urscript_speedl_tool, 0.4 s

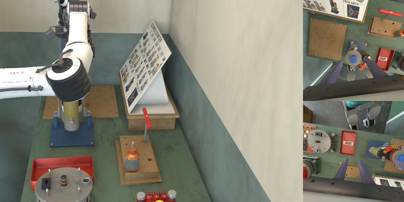R -189 562 1089, 0 100 -1, -15 1 99, 41. L -263 574 1305, 0 100 0, 49 0 -87, 90. Base. Camera 846, 3 47 88, 100 -7 0

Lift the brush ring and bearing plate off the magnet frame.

speedl(in_tool([0.000, 0.000, 0.000, 0.00, 0.00, 0.00]), a=5) # right
rq_move(174) # right
speedl(in_tool([0.001, 0.000, 0.058, 0.00, 0.00, 0.00]), a=5) # left
rq_move(76) # left
set_base([0.000, 0.000, 0.000])
